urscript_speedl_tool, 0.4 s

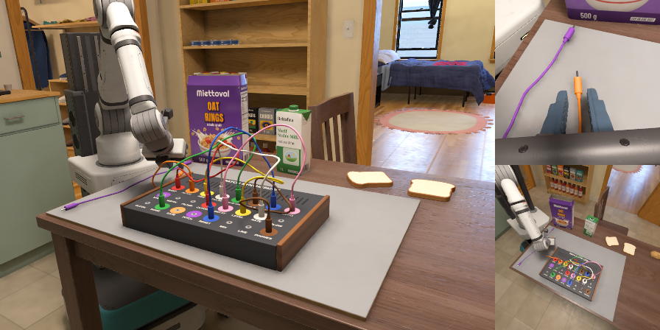R -220 336 1082, 10 67 74, 99 0 -14, 22. Base. Camera 392, -1 30 95, 100 3 0

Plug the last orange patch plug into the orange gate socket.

speedl(in_tool([-0.005, -0.001, 0.082, 0.01, -0.02, 0.01]), a=5)
rq_move(203)
set_base([0.000, 0.000, 0.000])
